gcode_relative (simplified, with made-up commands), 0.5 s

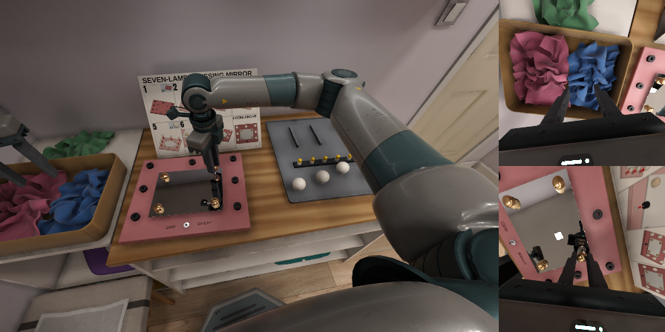R 564 -48 78, 0 0 -100, 79 -61 0, 24. L 611 413 155, 0 0 -100, 12 -99 0, 60. Base. Head -19 49. Camera 130 -24 565, 62 -21 -76, -33 -95 0

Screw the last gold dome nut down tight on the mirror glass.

T1 G91 G1 X1.1 Y-0.4 Z-12.3 A0.0 B0.0 C0.0 S0.0
